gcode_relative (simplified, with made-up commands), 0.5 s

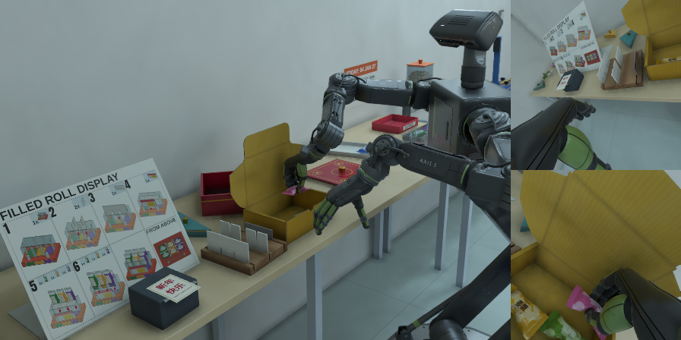R 531 -43 104, 6 -5 -100, 76 -64 8, 10, tips 18 34 124, 21 61 126, 4 58 127, -12 60 122, -27 63 110. L 439 330 147, 0 -1 -100, -100 -1 0, 96, tips 15 12 123, 21 -106 124, 4 -106 125, -13 -107 122, -28 -104 102. Base. Camera 623 1549 740, 2 -94 -34, -100 0 -5

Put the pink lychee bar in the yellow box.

T1 G91 G1 X7.8 Y-5.8 Z-68.4 A0.2 B-0.3 C0.0 S7.5
